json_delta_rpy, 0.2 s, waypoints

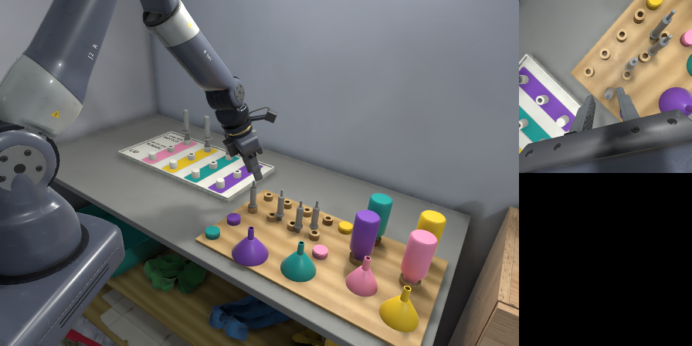R 469 -290 892, 20 -29 -94, -82 -58 0, 37. Base. Camera -334 -432 1326, 87 14 -47, 18 -98 4

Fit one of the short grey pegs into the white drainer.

{"arm": {"position": {"x": -0.9, "y": 0.5, "z": -17.4}}}
